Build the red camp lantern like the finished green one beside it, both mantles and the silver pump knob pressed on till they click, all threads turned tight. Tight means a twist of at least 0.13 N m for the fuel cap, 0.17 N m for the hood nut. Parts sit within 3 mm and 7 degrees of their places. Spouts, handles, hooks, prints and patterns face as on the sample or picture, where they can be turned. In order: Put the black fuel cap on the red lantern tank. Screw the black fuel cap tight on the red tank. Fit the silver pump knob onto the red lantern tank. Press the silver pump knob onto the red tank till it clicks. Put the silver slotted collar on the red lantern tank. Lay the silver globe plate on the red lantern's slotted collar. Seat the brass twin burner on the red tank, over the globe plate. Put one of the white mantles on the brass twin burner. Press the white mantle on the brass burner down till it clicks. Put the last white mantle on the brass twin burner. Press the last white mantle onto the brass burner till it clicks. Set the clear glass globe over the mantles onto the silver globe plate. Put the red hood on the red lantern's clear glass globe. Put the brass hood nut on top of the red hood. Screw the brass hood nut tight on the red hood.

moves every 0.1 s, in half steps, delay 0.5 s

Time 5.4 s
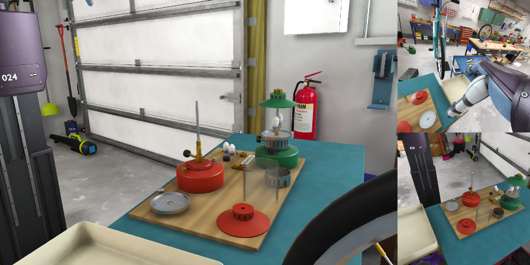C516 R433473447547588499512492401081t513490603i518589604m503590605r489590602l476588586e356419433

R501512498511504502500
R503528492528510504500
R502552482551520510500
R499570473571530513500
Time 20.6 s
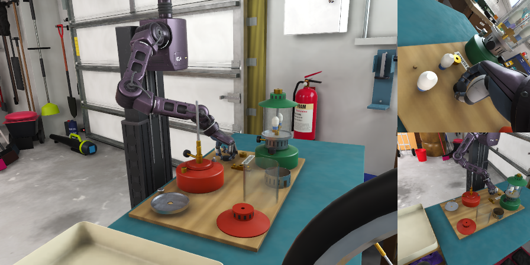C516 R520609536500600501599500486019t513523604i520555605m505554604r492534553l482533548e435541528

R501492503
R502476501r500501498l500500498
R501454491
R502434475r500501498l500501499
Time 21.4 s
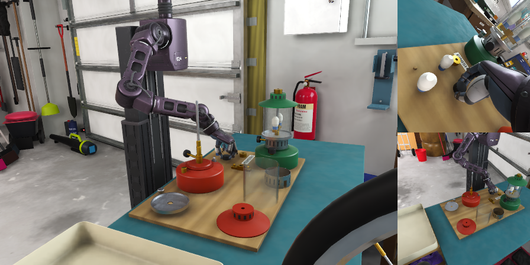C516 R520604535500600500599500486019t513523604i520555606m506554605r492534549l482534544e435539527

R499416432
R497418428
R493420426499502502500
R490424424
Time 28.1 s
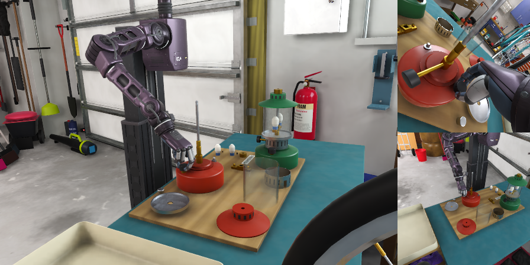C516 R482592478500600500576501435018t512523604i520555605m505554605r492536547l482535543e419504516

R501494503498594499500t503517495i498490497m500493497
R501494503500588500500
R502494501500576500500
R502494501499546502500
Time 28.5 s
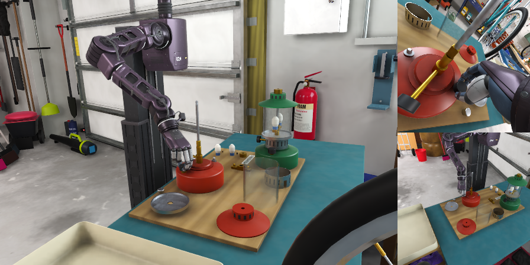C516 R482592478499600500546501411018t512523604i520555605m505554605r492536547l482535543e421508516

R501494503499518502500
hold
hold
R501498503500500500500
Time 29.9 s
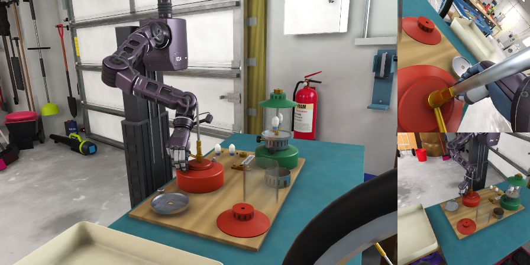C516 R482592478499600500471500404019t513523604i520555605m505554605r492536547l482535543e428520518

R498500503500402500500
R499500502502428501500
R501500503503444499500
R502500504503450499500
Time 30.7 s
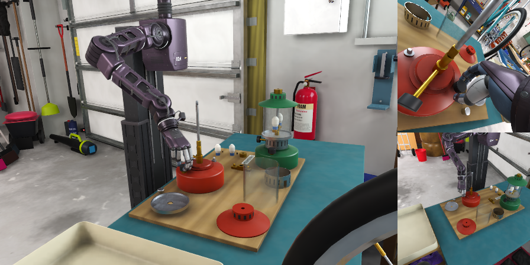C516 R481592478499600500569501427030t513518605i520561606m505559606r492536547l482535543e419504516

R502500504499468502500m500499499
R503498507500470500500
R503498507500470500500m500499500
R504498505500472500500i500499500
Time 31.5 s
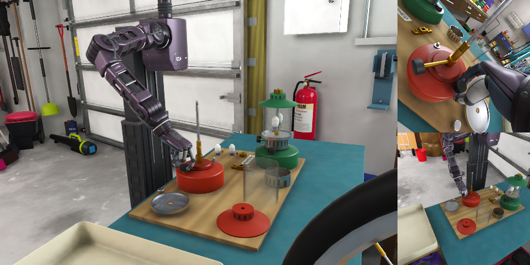C516 R481592478499600500595501469030t513518605i520561606m505559605r492536547l482535543e420505516

R502498504500502500500t499504500i500495500m501499500r500498506l501498505
R502498504500506500500t499505500i500494500m501500500r500498509l501498507
R501498503500514500500t500505500i500496500
R501498503499524502500t500505500i500500499
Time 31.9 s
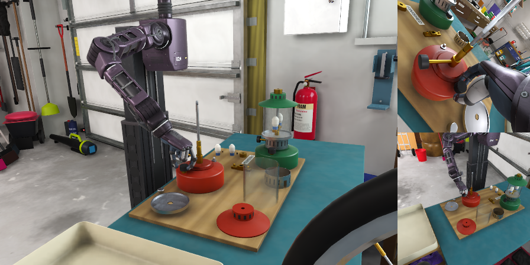C516 R482592478499600500597500476029t513518605i520560606m505559605r492536547l482535543e420506516

R499498502499528502500t500505500l500500501
R501498503500530500500
R501498503501530498500t500503499i499495499m500497499
R502498504500530500500t501509497i499491499m499493498r500500498l500500498
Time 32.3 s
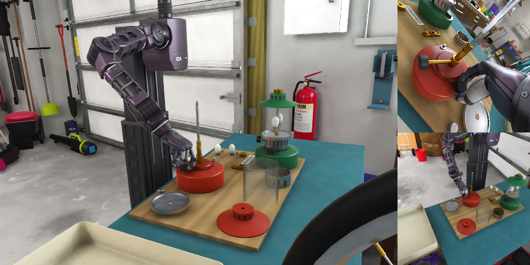C516 R482592478499600500596500473024t512521605i520558606m505559605r492533554l482533548e420505516

R502498504500530500500t502516495i498489498m499490497
R501498503500532500500t502517494i498489497r500500497
R501498503498546499500t502518494l501500498
R501496503498562499500t502517494r500500498
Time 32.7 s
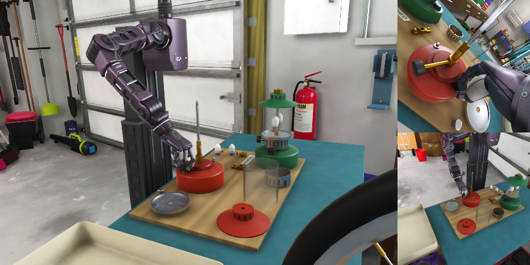C516 R481592478499600500589501455022t513525605i520559605m506560605r492534556l482533550e420503516

R500496500498572499500r500500498l501500498
R501496498498586499500r500500498l500500498
R503494499498604499500e527542499
R503494499498610499500t501517494r500500498l500500498
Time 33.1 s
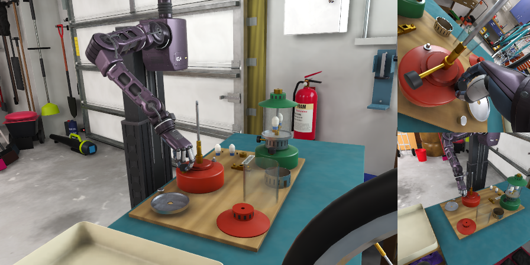C516 R482592478499600501574501433019t513526604i520557605m505558605r492534553l482533548e420503516

R503494499499604502500
R499496502499572502500
R499496504499534502500r500501498l500501499
hold
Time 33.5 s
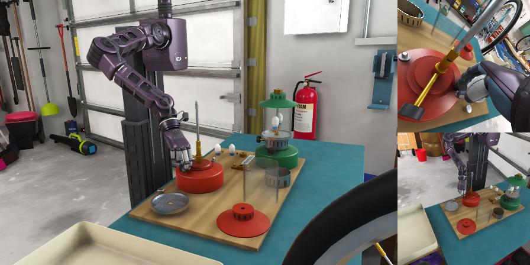C516 R482592478500600500534500406019t513526604i520557605m505558605r492533551l483533546e422509516

hold
hold
Rr499501499l500501499
R499496502500498500500t502511497i499494499m500494499
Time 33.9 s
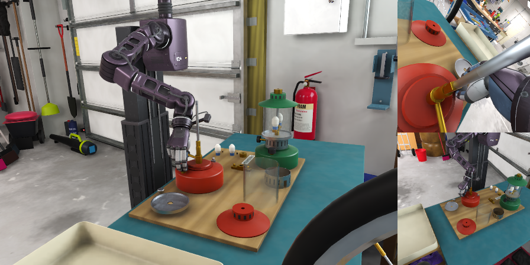C516 R482592478500600500473500404019t512526604i520557605m505558605r492534549l482533544e429518516

Rt500503500i500499500m500499500r500500501l500500501
R499496502500482500500t500498500i500501500m500501500r501499501l500499501
R501496503500442500500t500497500i500503500m500503500
R501496503500404500500t500497499i500503499m500504499
R498498503500386500500i500502500
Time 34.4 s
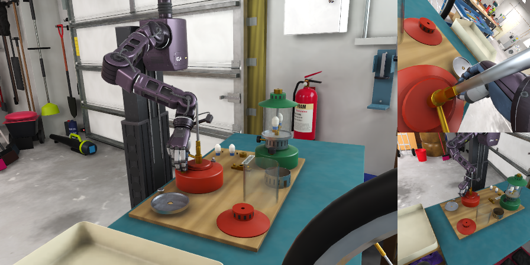C516 R482592478499600500473500404019t512526604i520557605m505558605r492535547l482535543e429518516

R498500503500390500500t500499500i499500500m500499500
R499500502500414500500t500497500i500499500r500500502l500500501
R501500503500438500500r499500503l500499503
R501500503503452499500t501498500i501500500r499499503
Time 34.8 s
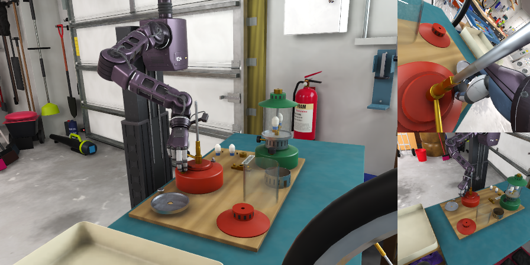C516 R482591478499600500508500400026t512522605i520560605m505561605r493534548l482534544e424512516

R501500503503454499500i500501500r499501504l501498503
R501498503500456500500r500500504l501499502
R501498503500462500500
R501500503500468500500l500500501
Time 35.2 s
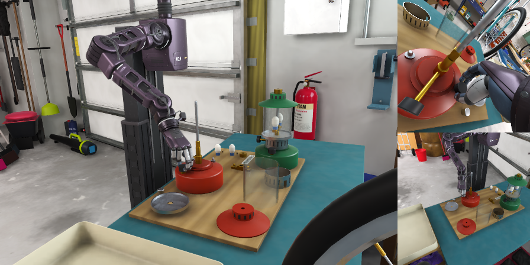C516 R482592478499600499568500426028t512519604i520560605m505560605r492534550l482533546e420504516

R502500501500470500500r500500501
R501500503499470502500l500500501
R502498504500470500500
R504498505500470500500l500501501
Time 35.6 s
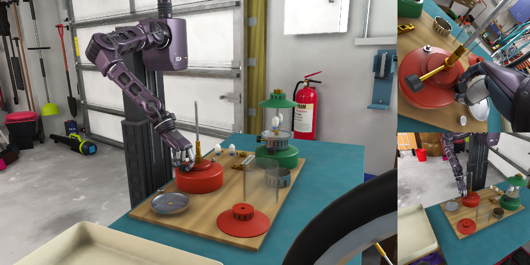C516 R482591478499600501586501448029t513519604i520561605m505560605r492534554l482532548e420503516

R504498505500472500500
R502498504500480500500
hold
hold
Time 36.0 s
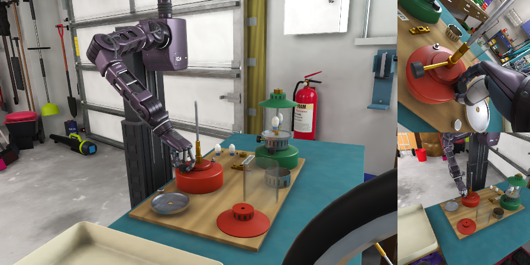C516 R481592477499600500593501464029t513519604i520561605m505560605r492534555l482532549e421504516

hold
R500498500
R497498498
hold
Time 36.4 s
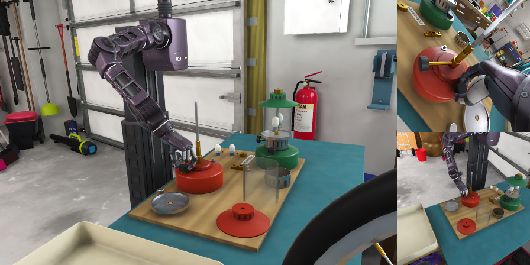C516 R482592478499600500597501478029t513519604i520561605m505560605r492534555l482533550e421506516

R500498500
hold
hold
hold
R502498504498502499500t500504500i500496500m501495500
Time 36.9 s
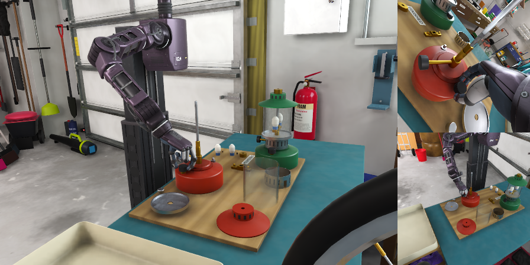C516 R481592477499600500597501478029t513519604i520561605m505560605r492534555l482533550e421506516

R501498503498506499500
R501500503500514500500t500504500i500496500m500494500
R500500500500522500500t500504500i500500501m500500499
R499498502499528502500t500502500i500499500m500497499
R499498502499530502500t501509498i499495499m500494498r500500499l500500499
R502498504500530500500t501514496i499491497m499490497r500500497l501500498
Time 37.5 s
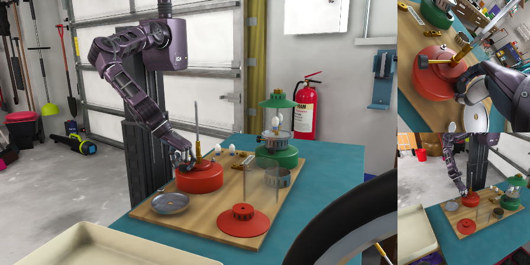C516 R481591477500600500597500477025t513520604i520559605m505558606r492534555l482533550e421505516

R502498504500530500500t501516495i499490497m499489496
R502498504500530500500t501517495i499490497m499489496l501500498
R501498503500530500500r500500498l500500498
R499498504500540500500r500500498
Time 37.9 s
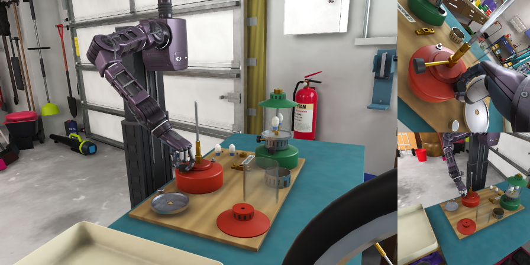C516 R481591477499600499591501459022t513523604i520558606m506557606r492534555l482533550e421503515

R501498503500552500500r500500498l500500498
R502496501498560499500
R502496501497566498500r500500498l500501498
R502498501498584499500e518526498
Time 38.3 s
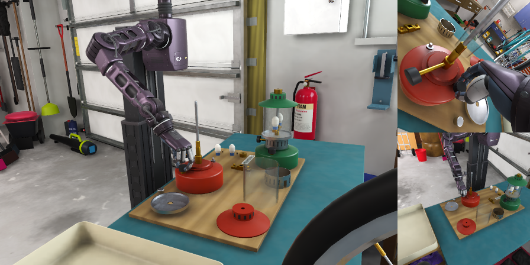C516 R481592477499600500581501442020t512524604i520556605m505556605r492534552l483533547e420503516

R502498501498604499500
R502496501498608499500t502518494m500491497r500501499l500501499
R502496501500596500500
R501498503500560500500
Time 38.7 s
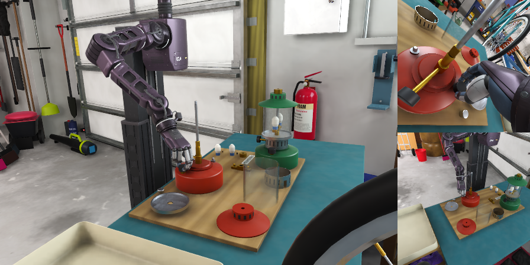C516 R481591477499600500552501415020t512523604i520556605m505555605r492533550l482533545e420504516

Rt503518494r499501499l500501499
hold
hold
hold
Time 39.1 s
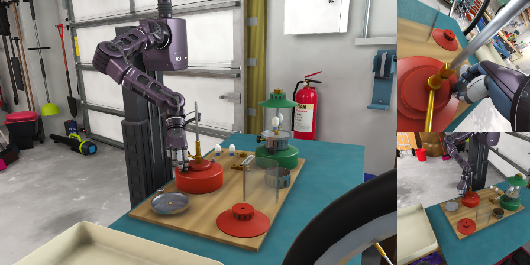C516 R481591477500600500486500401020t512523604i520556605m505556606r492534548l482535544e427513515

Rt501513496i498493498m500493497r500501499
R502496501500490500500t500504499i499498499m500497499r500501500
R502498501500450500500t500499500i500501500m500501500r500500501
R499498502500410500500t500497500i501503500m500503500r500499500
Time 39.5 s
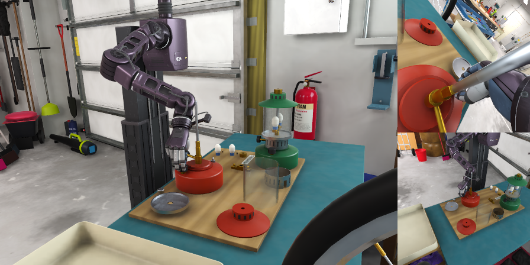C516 R481592477500600500475500403020t513524604i520556605m505556606r491535548l482535543e429515516

R498498503500386500500t500496500i501504500m500504500
R499498504500386500500
R501498503500414500500i500501500m500503500r500500502l500500501
R499500502500442500500r500498502
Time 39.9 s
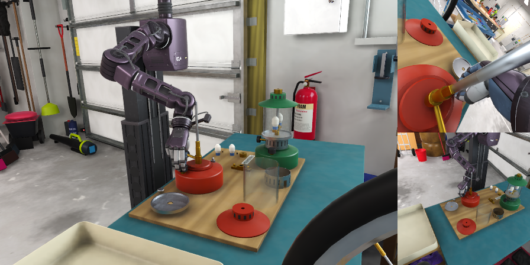C516 R482592477500600500481500402021t512523604i520557605m505556606r491536547l482536543e427513515

R501500503502460501500i499499500m500501499r500499505l501498503
R501500503502464501500m500500499r500500503l501497504
R499498502500464500500r500500503l501498504
R499500502500464500500m500499500l500500503
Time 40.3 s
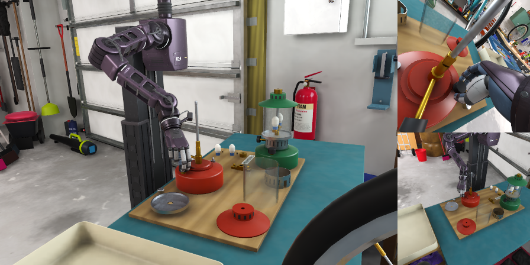C516 R481591477499600499557500418029t512519604i521561605m505560606r491535548l481536543e420504516

R501500503500466500500r500500502l500500502
R501500503500470500500r500500502
R501498503500472500500l500500501
R501498503500472500500r500500501
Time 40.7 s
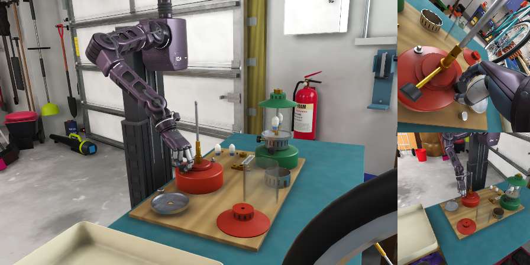C516 R481592477499600500575501434030t512518604i520560605m505561605r492534552l482533546e420503516

R502498504500470500500
R504498505500470500500
R504498505500472500500
R502498504500474500500
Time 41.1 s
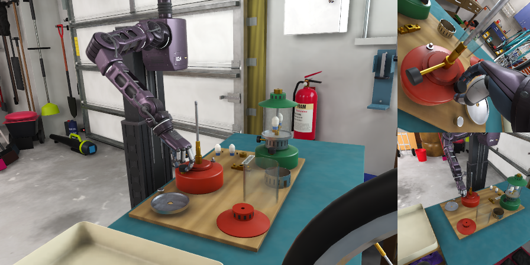C516 R481592477499600500588501452029t512518604i520560605m505560605r492533554l482533549e421503515

hold
R502498504500494500500
hold
hold
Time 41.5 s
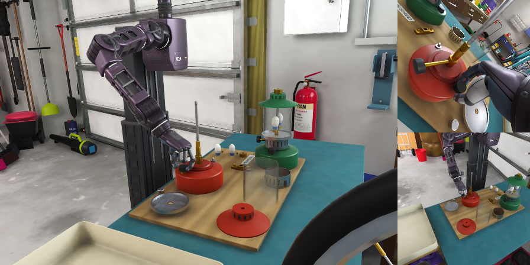C516 R481592477499600500596501473029t512518604i520560605m505560605r492534555l482533549e421505515

Rt500501500m501499500r500500501l500500501
R502500501498502499500t500505500i500496500m500495500
R502500501498504499500m500495500
R501498503500514500500t500505500i500496500m500501500
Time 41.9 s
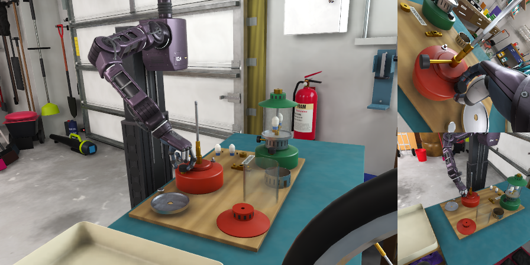C516 R481591477499600500598501480029t512518604i520560605m505560605r492534555l482533549e422506515

R499498502502522501500t500504500i500501500m500501500
R499500502499528502500t501504499i500498500m500496499
R499500502499528502500t502509497i499494499m500492498r500500498l501500498
R501498503500528500500t502511497i499492498m500491498
R501498503500528500500t501512496i498491497m500492497r500500497
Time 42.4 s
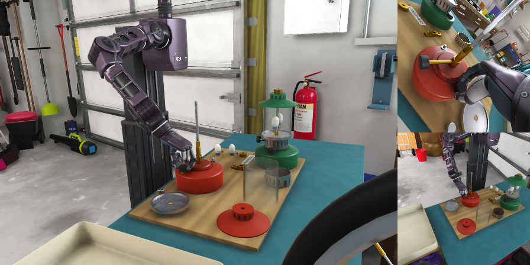C516 R481591477500600500597500476023t512522605i520557605m505559606r492534556l482533550e421505515

R501498503500528500500t501513496i498491497m500491497l501500498
R501498503500528500500t501515496r500500498
R499498504500534500500t501515495i499491498r500500498l500500498
R499498504500544500500r500500498l500500498
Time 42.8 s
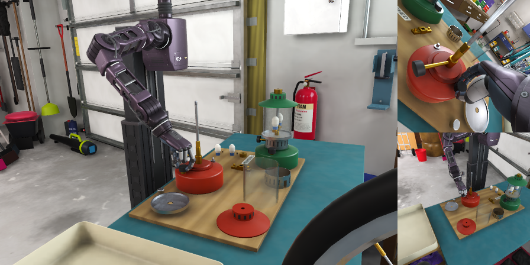C516 R481592477499600500590501456021t513524604i520557605m505558606r492533554l482533549e421503515

R501498503498552499500r500500498
R502496501498554499500
R503496499498560499500r500500498l500500498
R501498498498582499500e522522495
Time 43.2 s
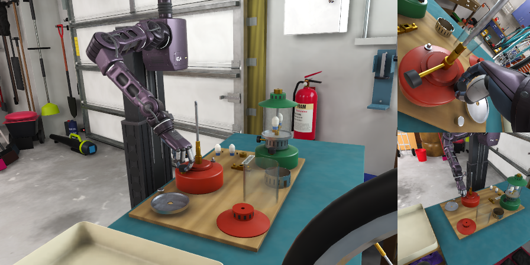C516 R481592477499600501578501437020t512525604i520557605m505557605r492533551l482533546e420502515

R501498498498604499500
R501496498498610499500
R501496503500598500500t502516495r500501499l500501499
R501496503501560503500
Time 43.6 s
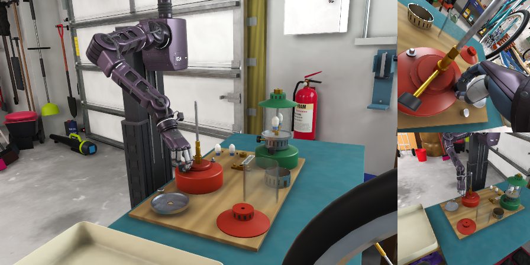C516 R481592477499600500546500411020t512524604i521556605m506557605r492533549l482533545e421504516

R501496503501524503500
hold
Rr500501499l500501500
hold
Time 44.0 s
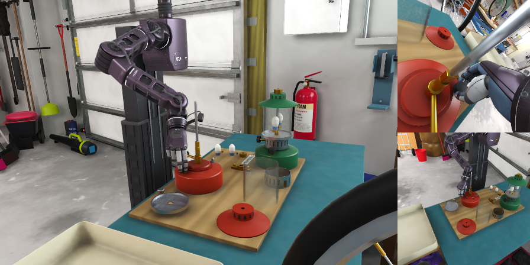C516 R481592477500600500478500402020t512524604i520556605m506557605r492534548l482534543e428512515

hold
hold
R498494503r499501500
hold
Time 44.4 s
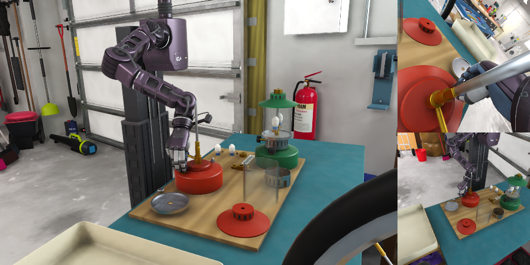C516 R481592477499600500474500404020t512524604i520556605m506557605r492535547l482535543e430514515

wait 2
R502496501498498499500t501508498i499496499m500496499
R502496501498490499500t500499500i500501500m500501500
R499496502500452500500t500498500i500502500m500502500
R498496503502410501500t500497500i500503500m500503500
R499498504502386501500t500498500i500503500m500503500
R498500503500386500500i500502500m500502500
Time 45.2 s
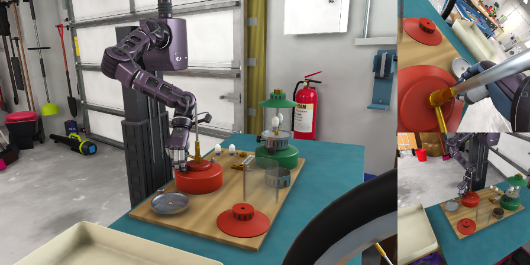C516 R481591477499600500474500403020t512524604i521556605m506557606r491536547l482535543e430514515

R499500504501412498500t500498500r500500501l501499502
R499500504501442498500r500498505l500499502
R501500503500458500500m500499500r500499504l500498505
R501500503500462500500l500499503
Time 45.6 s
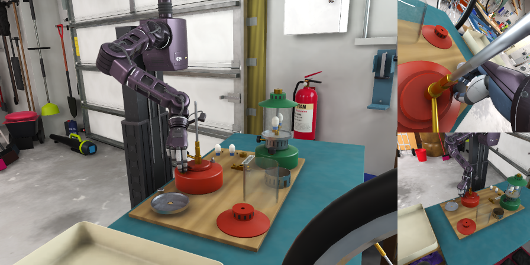C516 R481591477499600500525500403027t513520604i521560605m506560606r491536547l482535543e423507515

R501500503500462500500i499500500r500500502l500500503
R499500502502464501500l501500501
R501498503500466500500r500500502l501500501
R501498503500468500500r500500502l501500501
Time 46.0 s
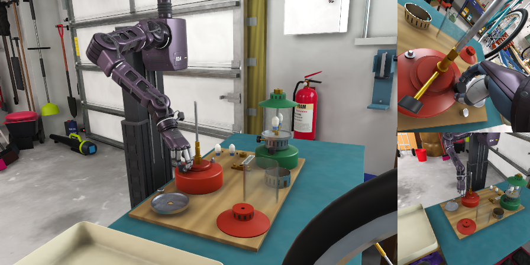C516 R481591477499600500568500427029t513519604i521560605m506561606r491534551l481534546e420502515

R501500503500472500500l500500501
R502500504500472500500r500500502l500500501
R504498505500472500500
R504498505500470500500
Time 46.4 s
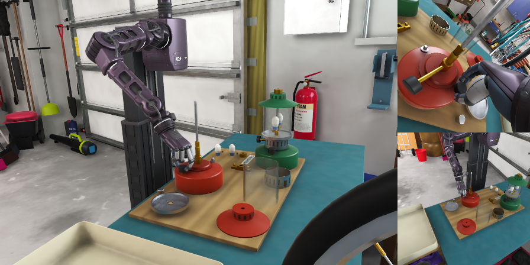C516 R481591477499600501583501444029t513519604i520560605m505560606r491534553l482533548e421502515

R502498504500472500500
R502498504498476499500
R503498502498486499500
hold
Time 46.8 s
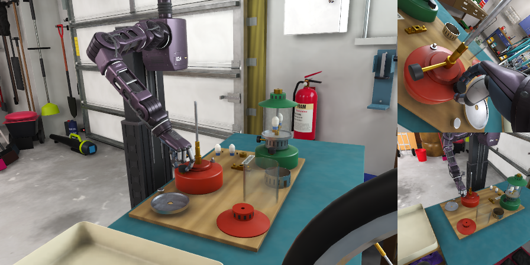C516 R481591476499600500593501463029t513519604i520560605m505560606r491534555l482533550e421503515

hold
R501498503
hold
R499498502
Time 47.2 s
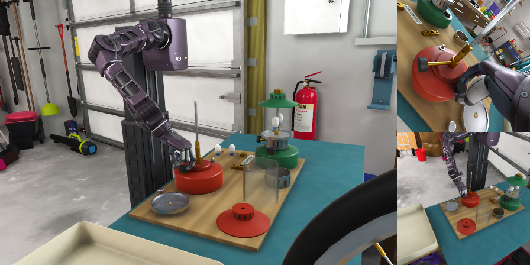C516 R481591477500600500598500478029t513519604i520560605m505560606r491534555l482533550e422505515

R498498499
hold
hold
R502500501
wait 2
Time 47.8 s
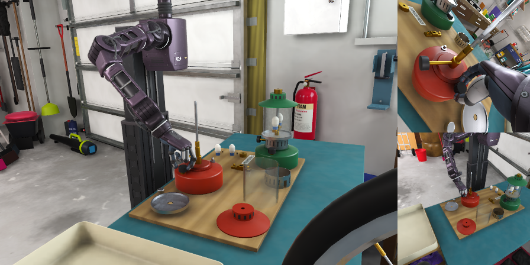C516 R481591476500600500598500479029t513519604i520560605m505560606r491534555l482533550e422505515

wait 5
R502500504500502500500t500504500i500495500m500494499
R501500503500506500500
R502500501500514500500t500504500i500495500m500497500
R499500502499520502500t500504500i500501500m500501500
R499498502499526502500t500503499i500498499m500497499
R499498502500528500500t501509498i499494499m499493498r500500498l501500499
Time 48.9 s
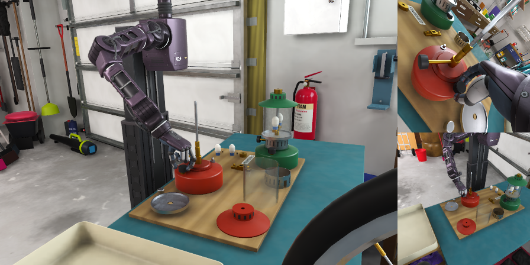C516 R481591476500600500598500478025t513520604i520558605m505558605r491534555l482533550e422505515

R501500503500528500500t502514495i499489497m499489496l501500498
R501498503500528500500t502515495r500500498
R501498503500526500500t501516495i498489497m500490496r500500498l500500498
R501498506500526500500m500491497r500500498l500500498
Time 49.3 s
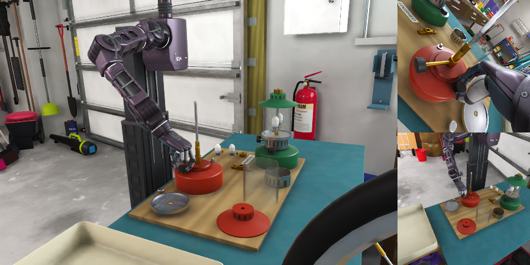C516 R481591476499600500594501466023t512523604i520558606m506559606r491534555l482533550e421503515

R501498506500532500500r500500498
R501498503500542500500t502516495r500500498l501500498
R501496503500550500500
R502496501498554499500r500500498l500501498
